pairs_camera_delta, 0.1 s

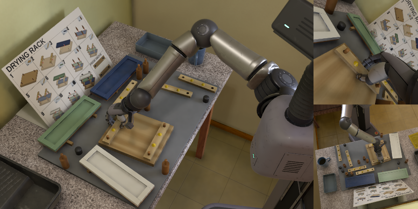R -150 73 1274, -2 66 75, -92 -31 25, 23, tips 13 21 104, 20 56 105, 5 56 105, -8 36 46. Base. Camera 1055, 1 -66 -75

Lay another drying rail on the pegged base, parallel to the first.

position x=+0 y=+0 z=+1 grip=+3 thumb thumb_x=+0 thumb_y=-2 thumb_z=+0 index index_x=+0 index_y=+2 index_z=+0 middle middle_x=+0 middle_y=+2 middle_z=+0 ring ring_x=+0 ring_y=+0 ring_z=+0 | base forward=+0 left=+0 turn_left=+0.0
